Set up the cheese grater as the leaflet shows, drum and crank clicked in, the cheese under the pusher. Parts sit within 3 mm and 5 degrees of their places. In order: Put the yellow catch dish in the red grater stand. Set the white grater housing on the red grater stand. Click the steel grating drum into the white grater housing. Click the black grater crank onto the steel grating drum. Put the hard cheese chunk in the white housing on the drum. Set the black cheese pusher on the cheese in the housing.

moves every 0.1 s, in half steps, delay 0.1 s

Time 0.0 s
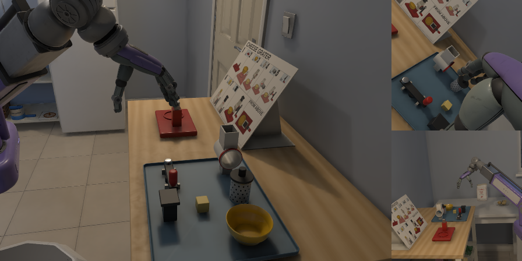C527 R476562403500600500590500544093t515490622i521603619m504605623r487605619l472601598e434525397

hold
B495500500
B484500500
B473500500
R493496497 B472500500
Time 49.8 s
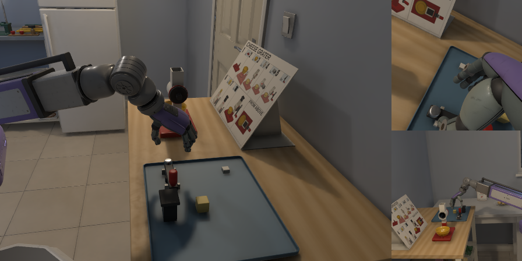C527 R488600427490597521599507515059t515511622i521585623m504585623r487585620l472586605e443557414

R493516473471492486500
R495512479475494488500
R496508483481494491500
R497504490489496495500
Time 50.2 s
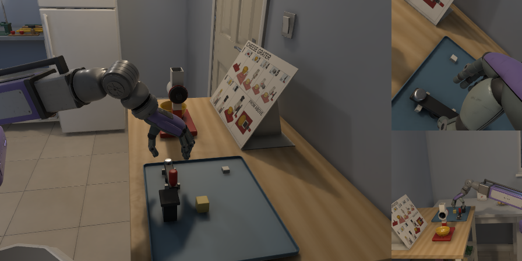C527 R488603421499600500598501520059t515511622i521585623m504585623r487585620l472586605e438559416

hold
hold
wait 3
R500498503
hold
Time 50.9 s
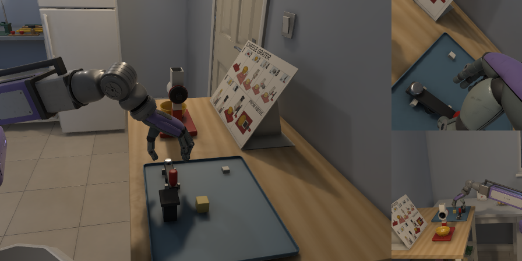C527 R487604419501600495598500522059t515511622i521585623m504585623r487585620l472586605e437560417

hold
hold
R501524502499500498500t500503500i500497500m500496500r500497500l500497501
R502550503t500507500i500493500m500493500r500494500l500494502
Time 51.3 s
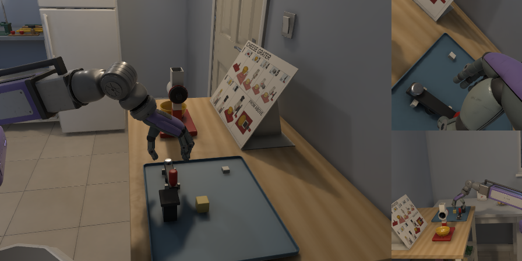C527 R487604419501600495598500521059t515511622i521585623m504585623r487585620l472586605e437560417

R502560503t500510500i500490500m500490500r500491500l500491502
R500552500500502500500t500509500i500489500m500489500r500490500l500490502
R500542500t500506500i500489500m500489500r500489500l500489501
R498530501t500504500i500490500m500489500r500489500l500489500
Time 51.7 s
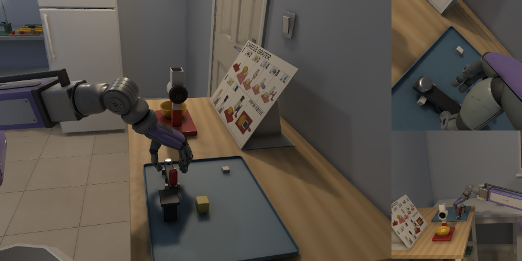C527 R488614420501600495598500521040t515520622i521574623m504574623r487576620l472577607e437569418

R500516500t500504500i500494500m500494500r500494500l501496500
Rt500506500i500494500m500495500r500494500l501496500
Rm500499500l500497500
Rt500506500
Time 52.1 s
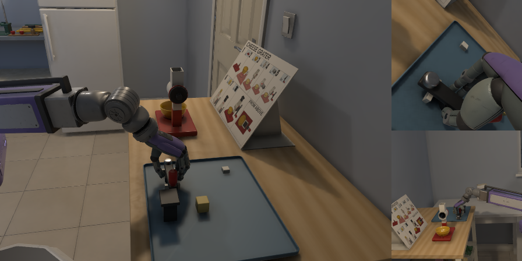C527 R488619420501600495598500521024t515525622i521564623m504564623r487566620l473568608e437572418

Rt500506498i500497499m500497499r500496500l500496500
Rt501515495i499492498m500494498r500494499l500494500
Rt502522491i499487497m500492497
Rt502524490i499486496r501495498
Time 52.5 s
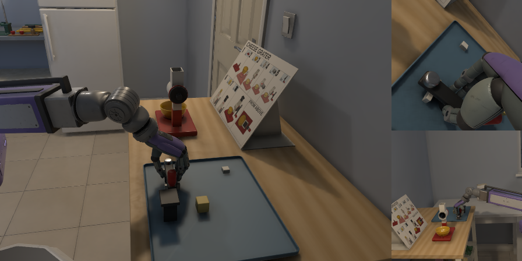C527 R488619420501600495598500521020t516528622i521563623m504563623r487562620l472562608e437572418

Rt501524491i500484496m500492498l500498500
Rm500492497
Rt500523491r500498499
Rt500520493i499489497m501495498
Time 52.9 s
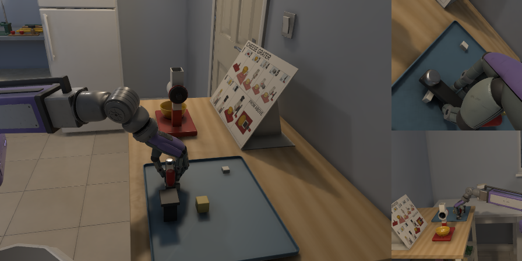C527 R488619420501600495598500521018t517528622i521562623m504561623r488560619l472558608e437572418

Rt499516495i499491498m501496499r500499500
Rt499513496i499493498m501497499
Rt498511497i500494499m500498499r500499500
R498484501t499509497i500496499
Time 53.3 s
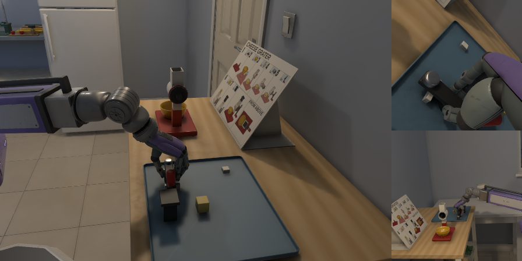C527 R488619420501600495598500521019t516527622i521562623m504562623r487561620l472558608e437572418

R498458501m500498499
R501440504506500501500
R503438508517498503500t500514496i500494499m500497499
R505442514528498505500t501517495i500492498m500496499r500498499
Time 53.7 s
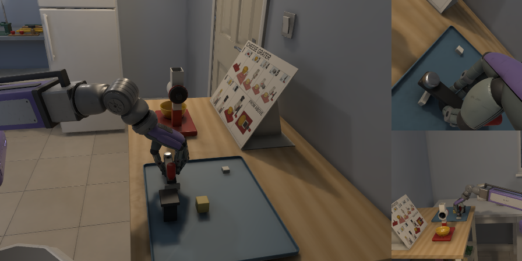C527 R488612420501600496598500521020t515527622i521562623m504562623r487561620l472558608e437567418

R505448518536498506500t501518494r500497499
R507452520539500507500
R507454520539500507500t501518494i499490498m500495498
R507454520539498507500t500519494i499489497r501497499
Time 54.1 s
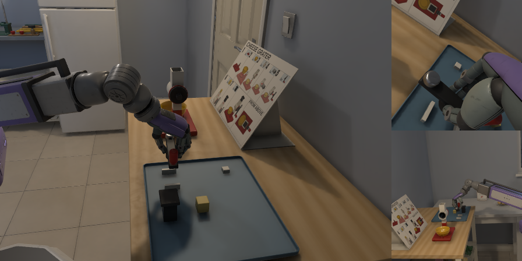C527 R489601424497598518598499522019t515528622i521562623m504562623r487561620l472558608e441559412

R507456520539498507500
R506462523539498507500t500518494
R507466527537498508500
R506472530537498508500
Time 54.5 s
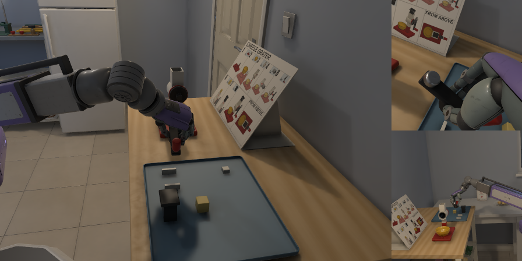C527 R490592430492590543597498522019t515528622i521562623m504562623r487561620l472558608e445556405

R506476533540500508500t501519493
R503484535539500507500i500489497
R505488538539500507500
R504494541539498507500m501494497
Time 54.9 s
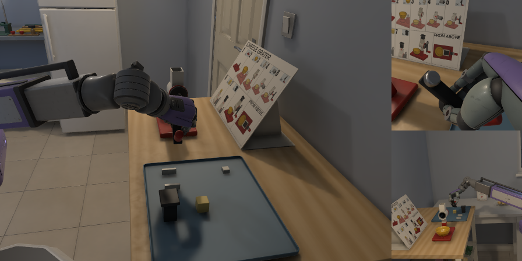C527 R491587437487575565597498522019t515528622i521562623m504562623r488561620l472558608e448559403

R504496544539498507500
R503502547539498507500t500520493i499488497
R503506549539500507500t501522492i499487497
R503510549537500508500t501523491i499486496
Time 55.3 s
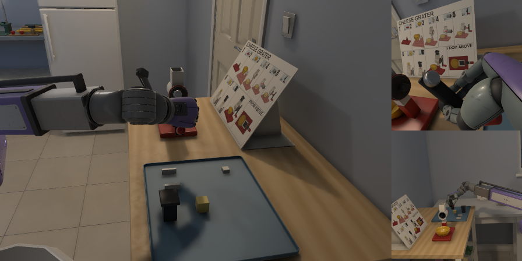C527 R492586447483554583597496523019t515528622i521562623m504562623r488561620l472558608e451567404

R504510551537500508500t501522492i500487497
R505508553539498507500t500521493i500488497m500494498
R503510552539498507500t500520493
R501510550536500506500t500518494i500490498m500495499
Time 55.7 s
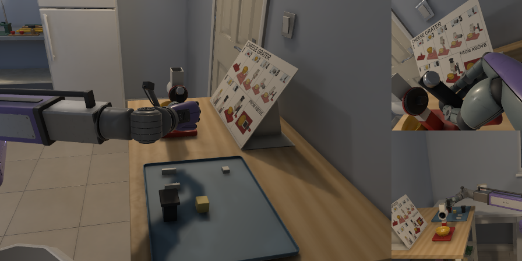C527 R493587458480529594597495523019t515528622i521562623m504562623r488561620l472558608e452579409

R500508552531500505500t500516495i500492498m500496499r500498499
R496504550522500504500t500515496
R492502547t500513497i499494499m500497499
R494500536t500511497i499495499r500499500
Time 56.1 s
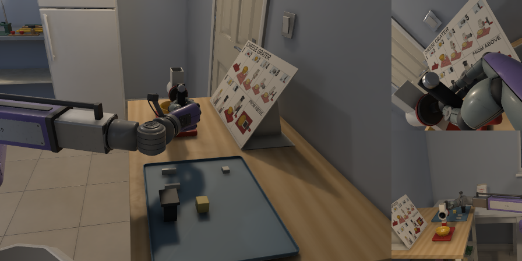C527 R493588468478507597597494522019t515527622i521561623m504562623r487561619l472558608e452589417

R495498518t500510497i500496499m500498499
R498498504t500509497
Ri500497499
Rt501512497i500496499
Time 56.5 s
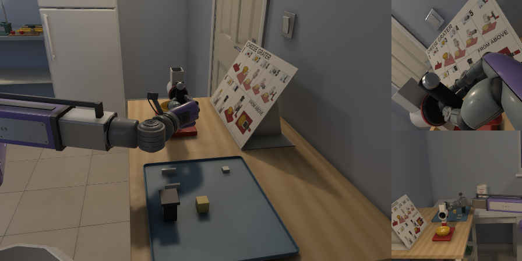C527 R492588473479506597597494522020t514527622i521561623m504562623r487562620l472558608e451590421

Rt501516495i500493498m500496498r500498499
R501500502500500503500t502518495i499491498r500497499
R502502503499500506500t502521493i499488497m500494498
R502502506501500504500t502524491i499487496m500493497
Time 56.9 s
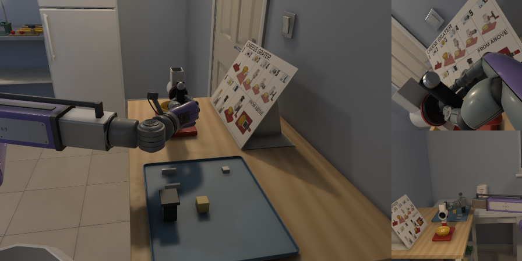C527 R493588473479506597597495522020t515528622i521562623m504562623r487562620l472558608e451590421

R499500508t502522492m501493498
R497498510t501520493i500488497m501494498
R496498508
R496498508
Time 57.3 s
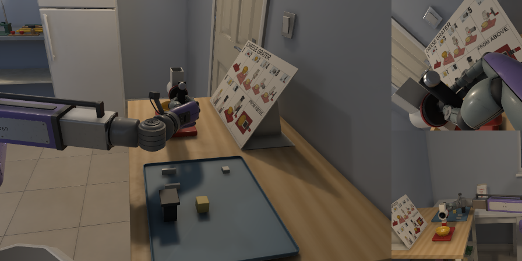C527 R493589475478505597598497522019t515528622i521562623m504562623r487561619l472558608e452590423

R496498508t501518494i499490498m500495498
Rt501516495i499492498m500496498
R500498503t500514496i499493499m500496499
R500498500t500513496m500497499r501498500
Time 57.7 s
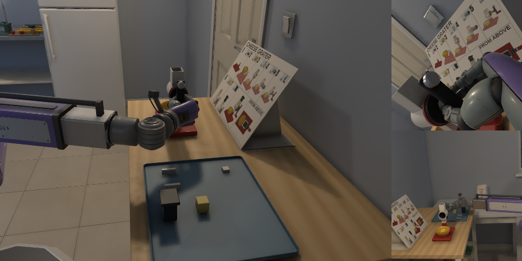C527 R492589476478505597598497522019t515528622i521562623m504562623r487561619l472558608e451590424

Rt500512496
Ri500494499
hold
R498498501t501514496i500493499r500497499
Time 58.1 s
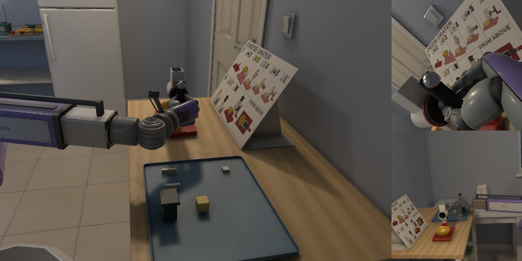C527 R492589476478505597598497522020t515527622i521562623m504562623r488561620l472558608e451590424

R497498507t501516495
R496498512i500492498m500496498
R496498515
R496498515m500496499
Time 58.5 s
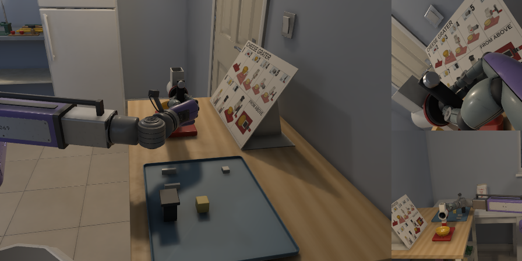C527 R492588477478505598598497522020t515527622i521562623m504562623r487561620l472558608e451590425

R496498515t501519494i499490498
R494500516t502523492i499488497m501494498r500497499
hold
Rt501521493i499489497m500495498
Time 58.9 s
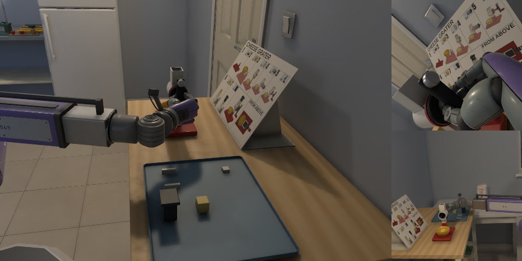C527 R492588479479505598598497521019t515528622i521561623m504561623r487560620l472558608e450590427

Rt501519494i500490498
Rt501518494m500496498r500498499
Rt500517495i500491498
R494502516i499492498m500497499r500499500
R494502519
R493502522t500518494i499491497
R493504525t501520493i499490497m500495498r501497499
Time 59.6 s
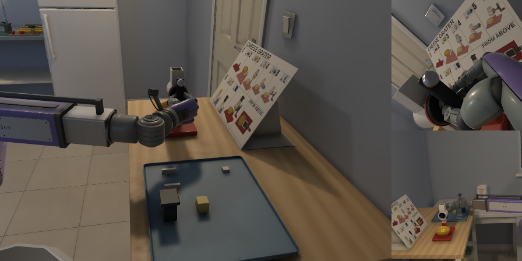C527 R492588479479505598598497522019t516528622i521562623m504561623r487561620l472558608e450590427

Rt501521493i500489497m500494498
R496506522t502524492i500487497m501493498r501496499
Rt501524491i499486496
hold
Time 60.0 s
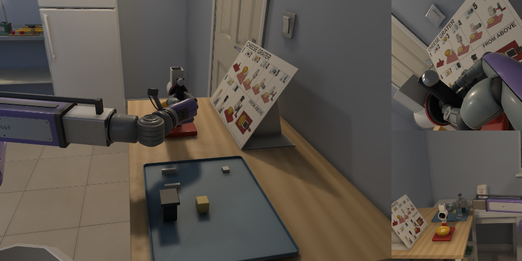C527 R491588480479505598598496521018t517528621i522562623m504561623r488560620l472558608e450590427

hold
R496504512
R499502506
R500500497
R501498492
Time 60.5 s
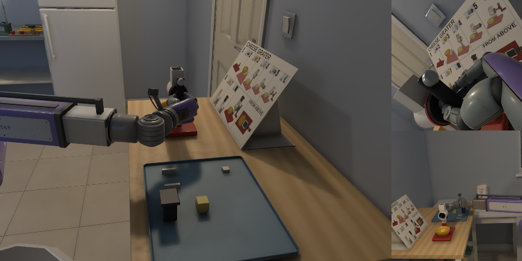C527 R492588479478505597598496522018t517528621i521562623m505561623r488560620l472558608e450590427

hold
R499498496t502523492i500488497
hold
Rt502521493i500488497m500494497
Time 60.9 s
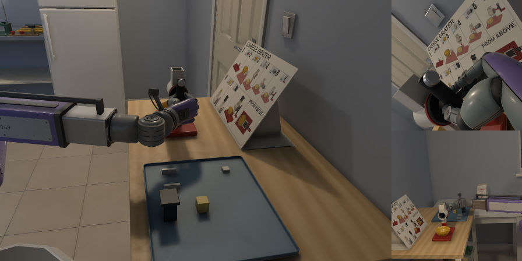C527 R492588479478505597598497522019t516528622i521562623m505561623r488560620l472558608e451590426

Rt501519494i500490498m500495498r500497499
Rt501510497i500495499m500498499r500499500
R499496498t500501500i500501500m500500501r500501500
Rt500500499m500501500l500501500
Ri500501500r500501500
